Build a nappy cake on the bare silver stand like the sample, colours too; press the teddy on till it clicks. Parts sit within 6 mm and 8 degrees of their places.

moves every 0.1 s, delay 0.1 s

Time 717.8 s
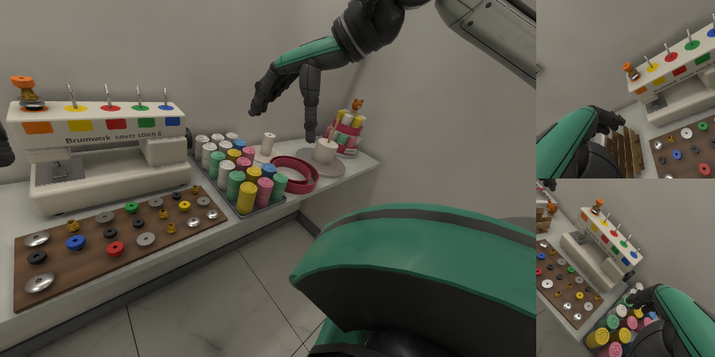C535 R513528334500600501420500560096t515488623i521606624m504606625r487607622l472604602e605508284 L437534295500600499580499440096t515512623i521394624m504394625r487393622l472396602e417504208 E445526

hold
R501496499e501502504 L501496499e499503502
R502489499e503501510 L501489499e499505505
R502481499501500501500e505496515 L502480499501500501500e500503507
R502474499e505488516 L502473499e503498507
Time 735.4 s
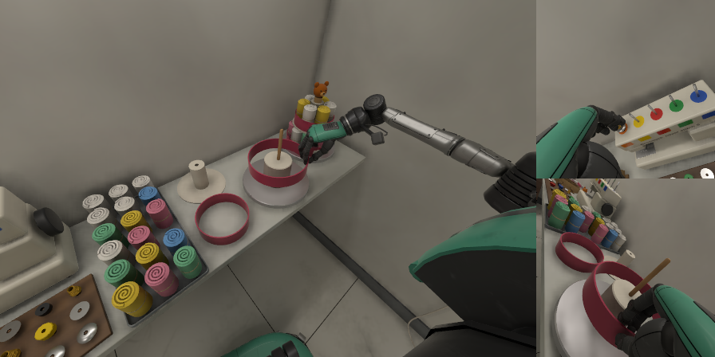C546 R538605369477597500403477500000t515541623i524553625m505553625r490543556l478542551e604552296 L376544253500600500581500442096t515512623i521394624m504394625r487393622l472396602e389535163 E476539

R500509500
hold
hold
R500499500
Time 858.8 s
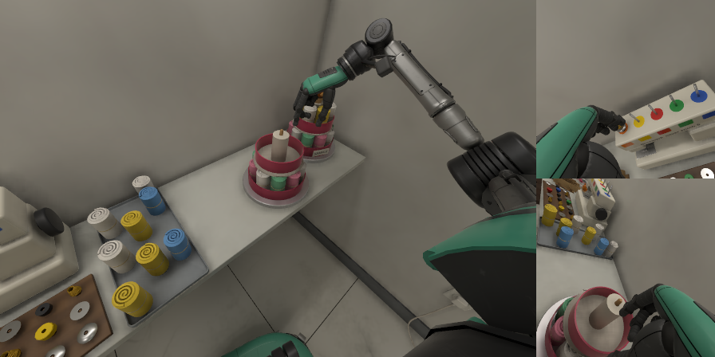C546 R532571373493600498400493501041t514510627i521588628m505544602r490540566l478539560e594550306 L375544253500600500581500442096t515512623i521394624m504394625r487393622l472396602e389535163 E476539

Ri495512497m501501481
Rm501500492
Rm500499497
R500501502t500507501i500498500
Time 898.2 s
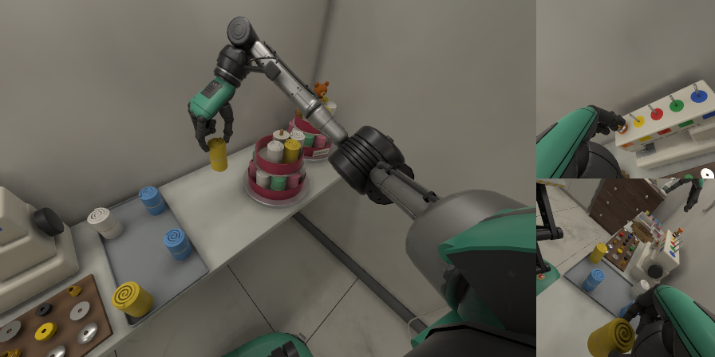C546 R476573350499600500428500430024t515519624i515573626m506543570r490541562l478540555e547557317 L376544253500600500581500442096t515512623i521394624m504394625r487393622l472396602e390535163 E476539

R544475530500487500500e512457508
R541476528500488500500e505461505
R537479525500489500500e500461503
R531482521500491499500e497460501
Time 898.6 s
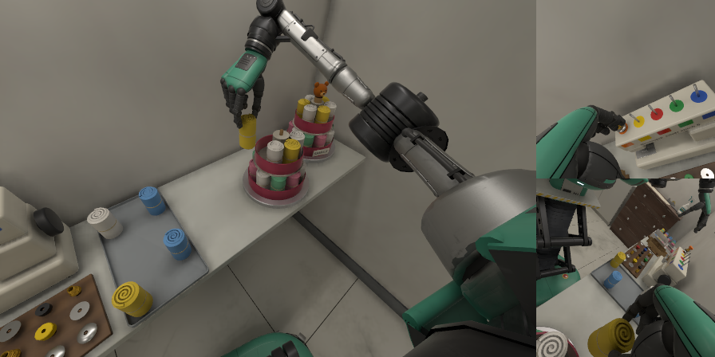C546 R493564361499600500442500419024t515519624i515572626m506543570r490541562l478540555e552540320 L375544253500600500581500442096t515512623i521394624m504394625r487393622l472396602e389535163 E476539

R525485517500493499500e496460498
R517490511500495500500e496471497
R508495505
hold
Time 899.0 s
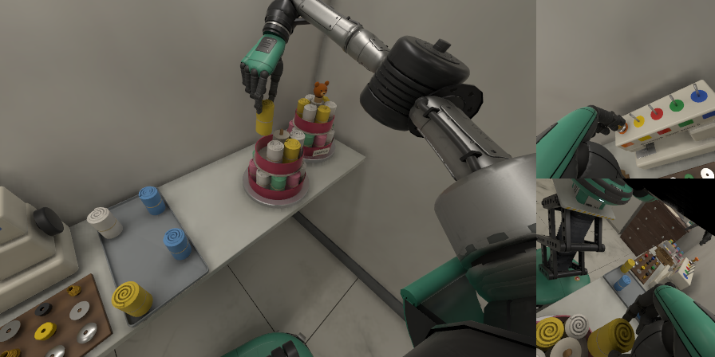C546 R503558367499600500450500414024t515519624i515572626m506543570r490541562l478540555e551525320 L376544253500600500581500442096t515512623i521394624m504394625r487393622l472396602e389535163 E476539

hold
hold
hold
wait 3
R498508500501500497500
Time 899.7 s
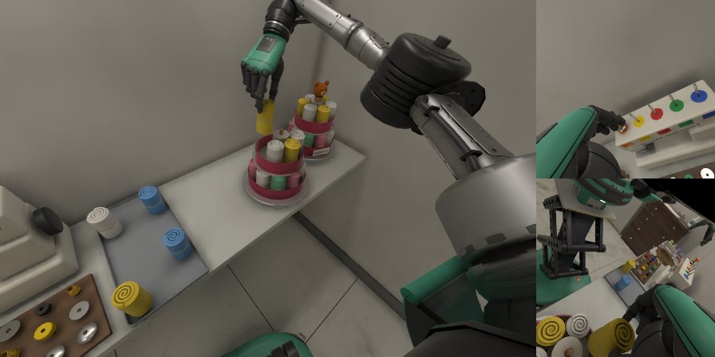C546 R502558367500600500450500414024t515519624i515572626m506543570r490541562l478540555e550524320 L376544253500600500581500442096t515512623i521394624m504394625r487393622l472396602e389535163 E476539

R497517501501500495500
R498523500501500494500
R500523499501500495500
R501522499
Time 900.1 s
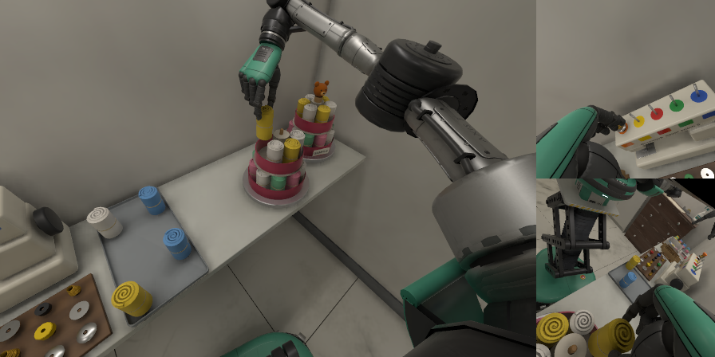C546 R502564367505600501450503414024t515519624i515572626m506543570r490541562l478540555e549526320 L376544253500600500581500442096t515512623i521394624m504394625r487393622l472396602e389535163 E476539

R501519499
R501518499
R500519500
R501519500500500502500
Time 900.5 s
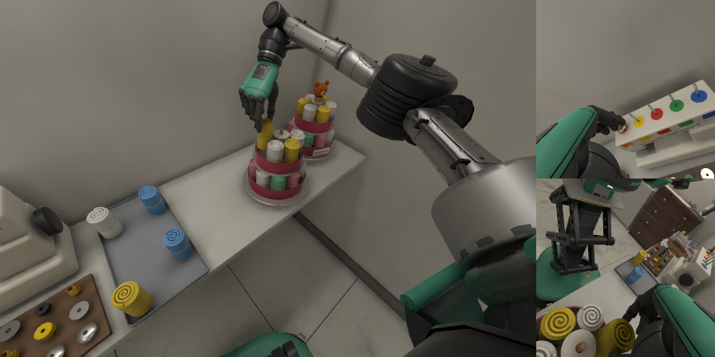C546 R502572367508600502450505413024t515519624i515572626m506543570r490541562l478540555e551530320 L376544253500600500581500442096t515512623i521394624m504394625r487393622l472396602e389535163 E476539

R501519499499500503500
R502517499499500504500
R502514500499501503500
R501507500500501502500
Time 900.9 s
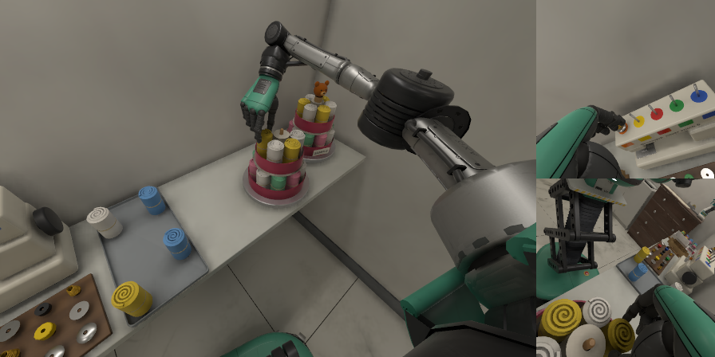C546 R503580367505600501450503413024t515519624i515572626m506543570r490541562l478540555e553535321 L376544253500600500581500442096t515512623i521394624m504394625r487393622l472396602e389535163 E476539

R500502499500500501500
Re501496500
hold
hold
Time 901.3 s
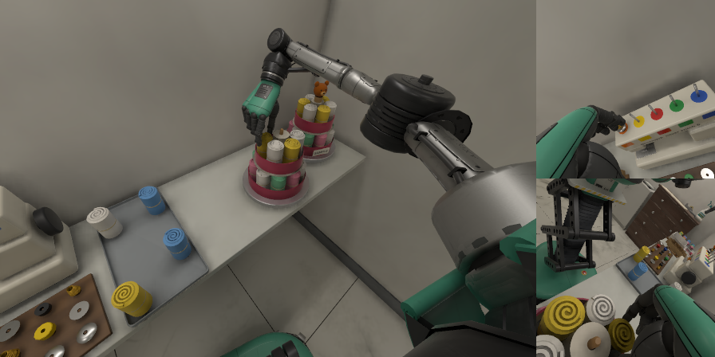C546 R503582367503600500450502414024t515519624i515572626m506543570r490541562l478540555e555536321 L376544253500600500581500442096t515512623i521394624m504394625r487393622l472396602e389535163 E476539

hold
R500501500m500500499
R500502500t500501500i500499500m500500499
Rt500499500i500501500m500500501
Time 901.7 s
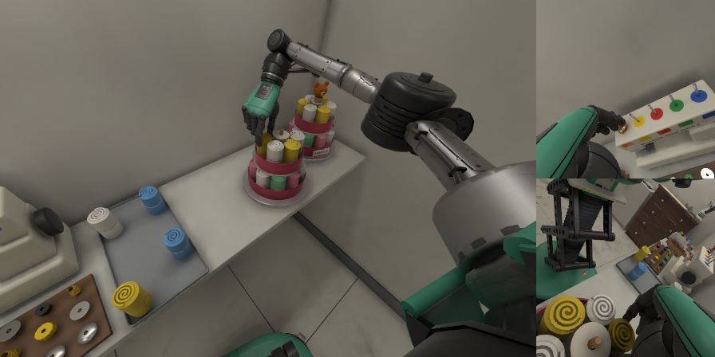C546 R503583367503600500450502414024t515519624i515572626m506543570r490541562l478540555e554535321 L376544253500600500581500442096t515512623i521394624m504394625r487393622l472396602e389535163 E476539

Rt500498500i500502500m500500501
R500499500t500498500i500503500
R500495500t500497500i500503500
R499483500t500495500i500507500r500500501l500500501
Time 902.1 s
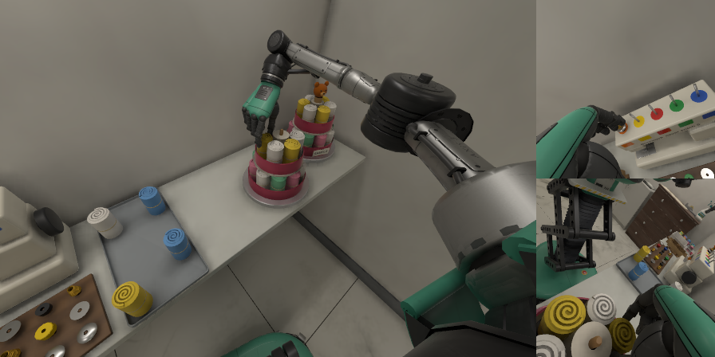C546 R503583367503600500450502414026t515517624i515574626m506543570r490541562l478540555e554535321 L375544253500600500581500442096t515512623i521394624m504394625r487393622l472396602e389535163 E476539

R495474497500502500500t500498500i500503500m500500502r500500502l500500502
R481478489500508500500t500495500i500506500m500500503r500499503l501499503
R466489481500515500500t500497500m500500503r500500502
R457498477499519500500r500500502l500499502e510502499
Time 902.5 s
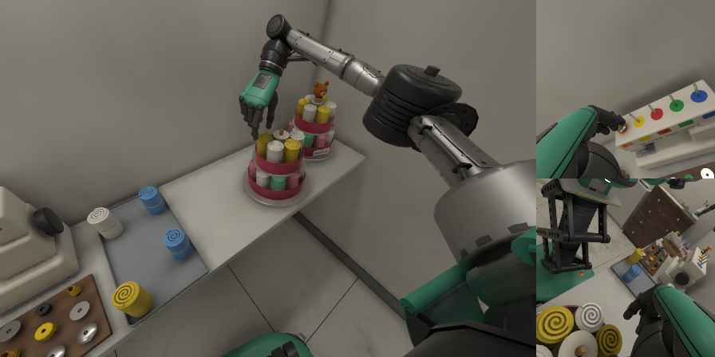C546 R500575365502600501446502416033t515514624i515579626m506543572r490541564l478540557e555533321 L375544253500600500581500442096t515512623i521394624m504394625r487393622l472396602e389535163 E476539

R455501476499520500500m500500501r500500501l500500501
R455504476500521501500l500500501
R455507475500521501500
R455510476500521501500e500504500
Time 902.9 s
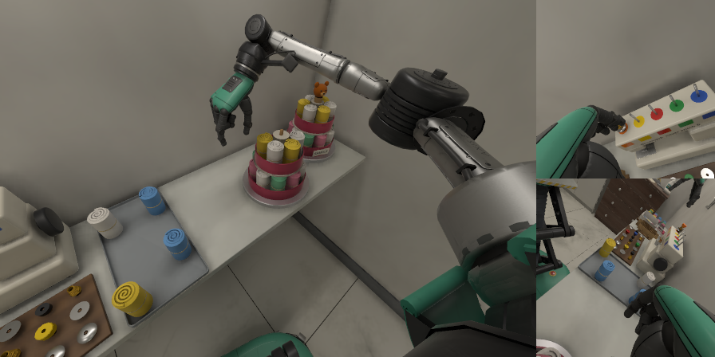C546 R482575356503600500425502434037t515511624i515583626m506543574r490541566l479539559e558534320 L375544253500600500581500442096t515512623i521394624m504394625r487393622l472396602e390535163 E476539

R454513476500520501500e496502500
R454515476500520501500e492502501
R454516475500520501500e489502501
R454516476500521501500e484501501
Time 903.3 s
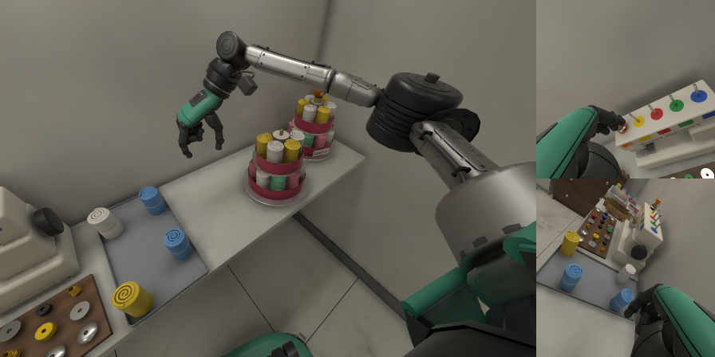C546 R463580347502600500410502457037t515511624i515583626m506543574r490541566l479539559e556535321 L375544253500600500581500442096t515512623i521394624m504394625r487393622l472396602e389535163 E476539

R454515476500521501500e481498500
R454515476500521501500
R454516476501520500500
R454516476501520500500
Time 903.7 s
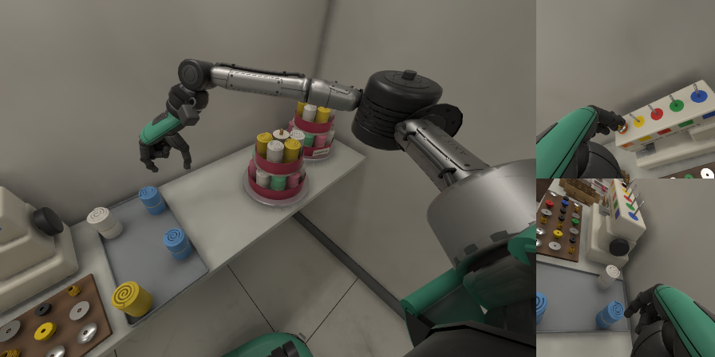C546 R445586337501600499401501485037t515511624i515583626m506543574r490541566l479539559e548535320 L376544253500600500581500442096t515512623i521394624m504394625r487393622l472396602e389535163 E476539

R454516476501520501500
R454516477501521501500e460491491
R454515477501521500500e455491487
R454515477501521500500e452493482
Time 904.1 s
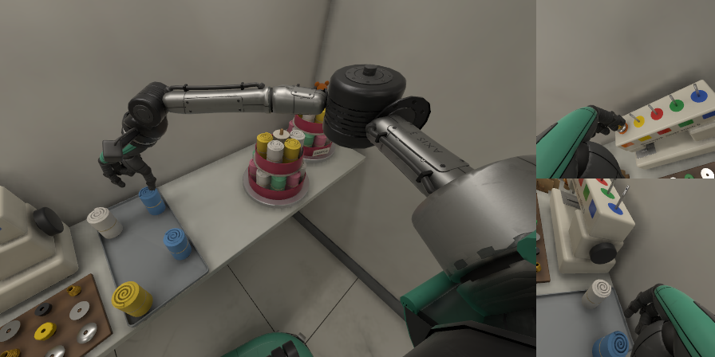C546 R426592327501600499401501512037t515511624i515583626m506543574r490541566l479539559e534532318 L376544253500600500581500442096t515512623i521394624m504394625r487393622l472396602e389535163 E476539

R456515478501520501500e453501480
R464512482502516501500e462507481
R475510487501511500500e473513485
R486503494501506500500e486509491
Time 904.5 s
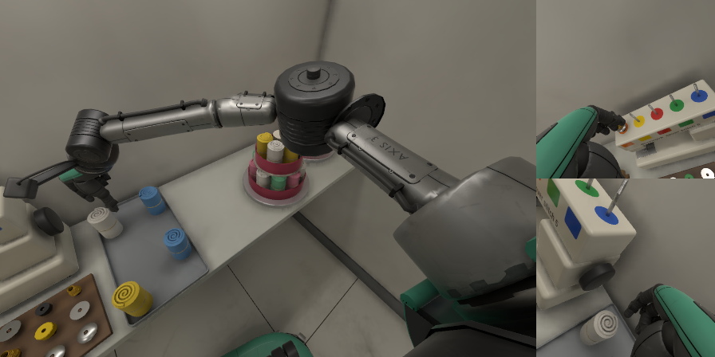C546 R409598318500600499407501537037t515511624i515583626m506543574r490541566l479539559e516533311 L376544253500600500581500442096t515512623i521394624m504394625r487393622l472396602e390535163 E476539

hold
hold
hold
hold
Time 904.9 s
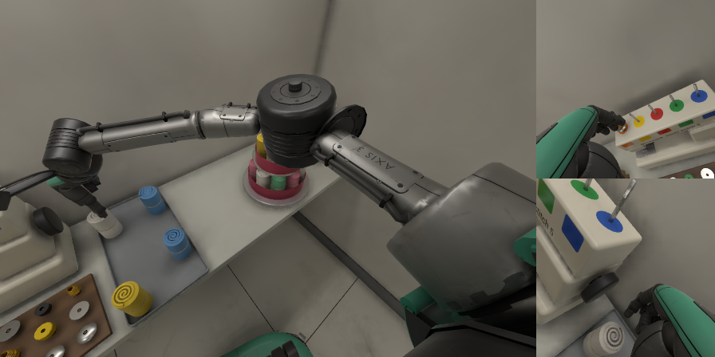C546 R405599317500600500409500542037t515511624i515583626m506543574r490541566l479539559e512535309 L376544253500600500581500442096t515512623i521394624m504394625r487393622l472396602e389535163 E476539

hold
R499508501t500502500i500499500e499510499
R497516502t500504500i500497500m500500499r500500499l500500499e498519497
R498521501t500502500i500498500m500500501r500500501l501500500e498524496
R499517501t500503500i500497500m499500500r499500500e500521497
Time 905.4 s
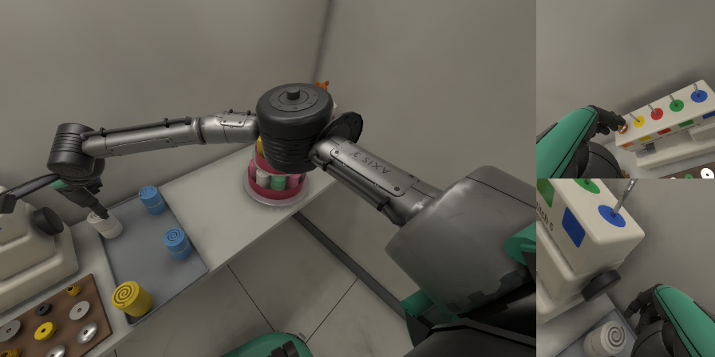C546 R405602317500600500409500542035t515512624i515582626m506543574r490541565l479539559e512539308 L376544253500600500581500442096t515512623i521394624m504394625r487393622l472396602e389535163 E476539

R500512500t500504500i500497500m500500498r500500499l500500499e501517498
R500507500i500495500m500501500r500499500l500500501e501512499
Rt500504500i500495500m500500501r500500501
Rt500504500i500494500r500500501l500500501
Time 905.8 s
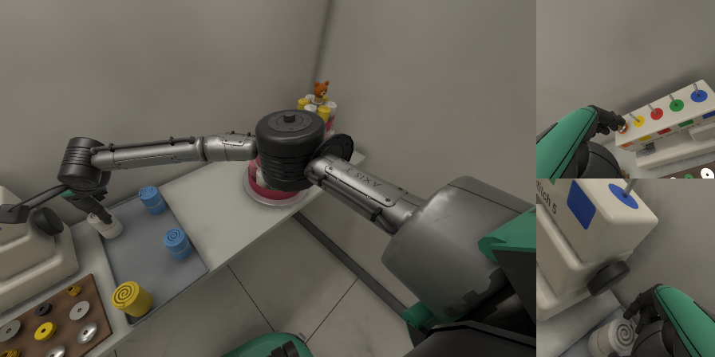C546 R405607317500600500409500542029t515516624i515578626m506544573r490540565l479539559e512546307 L376544253500600500581500442096t515512623i521394624m504394625r487393622l472396602e389535163 E476539

R500500500i500495500
Rt499500500i500498499
R501498500t500503500i500496499m500500498r500500498l500500498
R501486500m500500497r500500497e503501501
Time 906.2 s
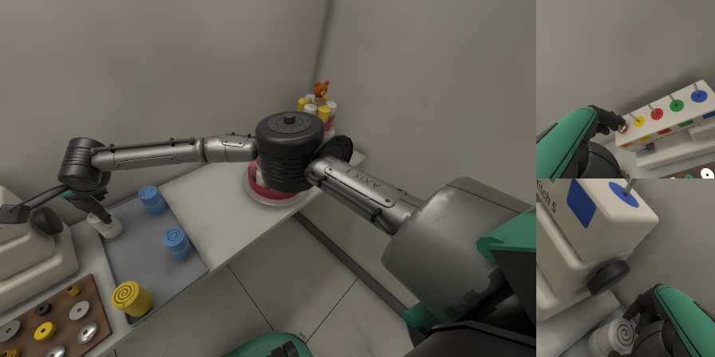C546 R405608317500600500409500542026t515518624i515574625m506543574r490540566l479539560e512546307 L376544253500600500581500442096t515512623i521394624m504394625r487393622l472396602e389535163 E476539

R501472501t501505500i500496500l501500497e505498503
R507460504500499500500m500500497r500500498e510489508
R516455508500498500500r500501498l500501498e518482513
R529460517500497500500t500503499e530483518
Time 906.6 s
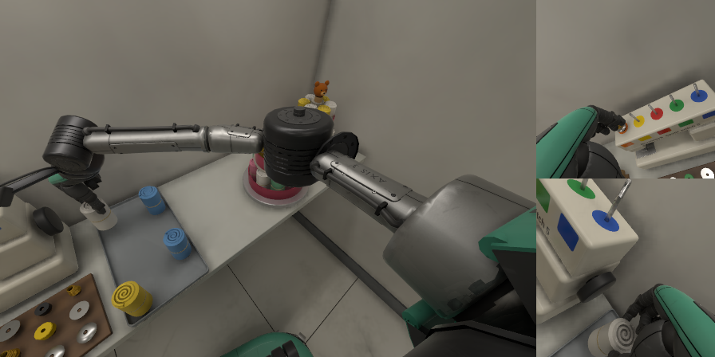C546 R407596318500600500409500542024t515519625i515573626m506543571r490540563l479539557e514544309 L376544253500600500581500442096t515512623i521394624m504394625r487393622l472396602e390535163 E476539

R540470523500495500500e540489520
R546476527500494500500e545493520
R546476527499494500500e545493516
R546477527499494500500e543493512
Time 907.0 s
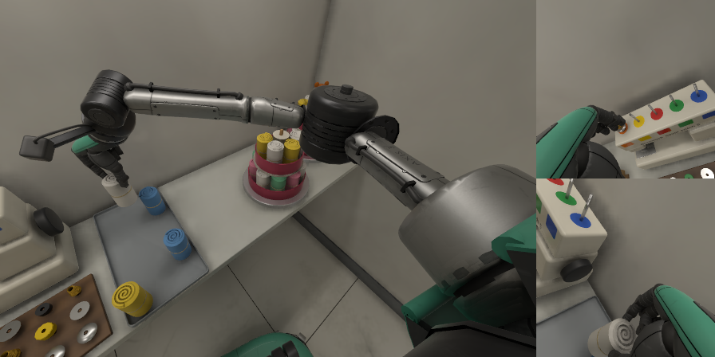C546 R422583328500600501407499536024t515519624i515573626m506543570r490541562l478540556e528539316 L376544253500600500581500442096t515512623i521394624m504394625r487393622l472396602e389535163 E476539

R545476527500494500500
R546477527500494499500t500504500i501495499m500500499
R546476527500494499500
R545476527499494500500
